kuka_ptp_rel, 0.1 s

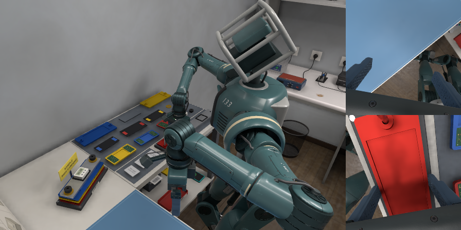R joints 98 58 -124 135 -107 67 23, 304 -215 29, 1 1 -100, 82 -57 0, 86. L joints 34 105 -12 130 -66 98 -144, 274 370 259, 0 0 -100, 0 -100 0, 110. Torso joints 418. Base. Camera 254 886 849, 6 -84 -54, -100 -8 2

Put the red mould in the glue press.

R: PTP_REL {A1 -0.16, A2 -0.10, A3 -0.03, A4 -0.26, A5 0.16, A6 -0.13, A7 -0.22}
R: GRIP(95.8)
L: PTP_REL {A1 -0.10, A2 -0.05, A3 0.11, A4 -0.02, A5 -0.02, A6 0.03, A7 0.03}
